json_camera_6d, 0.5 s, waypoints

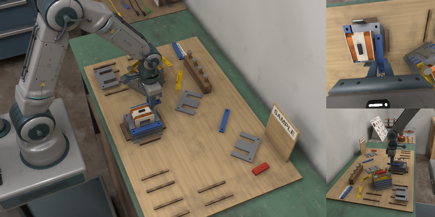R -46 -24 1409, 0 65 76, -38 -70 60, 18. Base. Camera 1138, -1 -66 -76
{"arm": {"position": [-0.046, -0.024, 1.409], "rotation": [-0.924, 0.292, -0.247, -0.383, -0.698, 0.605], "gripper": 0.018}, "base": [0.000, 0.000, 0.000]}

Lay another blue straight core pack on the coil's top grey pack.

{"arm": {"position": [-0.045, -0.012, 1.421], "rotation": [-0.920, 0.303, -0.250, -0.393, -0.698, 0.599], "gripper": 0.033}, "base": [0.000, 0.000, 0.000]}
